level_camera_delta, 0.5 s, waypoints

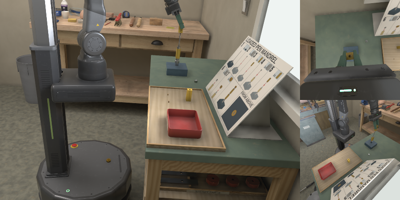R 177 253 1383, 47 88 0, 0 0 -100, 19. Camera 1346, 3 44 90, 100 -6 0

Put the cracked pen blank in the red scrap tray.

R497482428500503500481
